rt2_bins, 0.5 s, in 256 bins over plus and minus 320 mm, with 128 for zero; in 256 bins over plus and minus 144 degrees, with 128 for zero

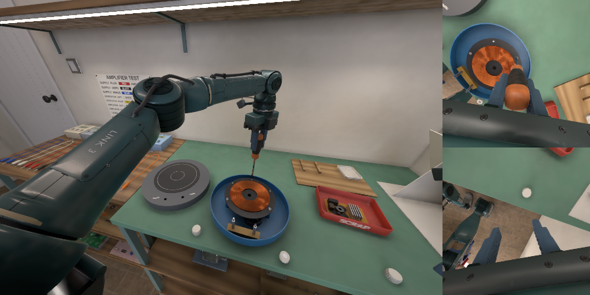R 368 -310 175, -1 -1 -100, 64 -77 0, 54. L 587 72 216, -1 1 -100, 83 -56 -1, 29. Base. Camera 114 32 480, 80 30 -51, 35 -94 0

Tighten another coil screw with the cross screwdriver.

0 128 128 128 128 128 128 130 129 128 125 128 128 160 255 128 128 128
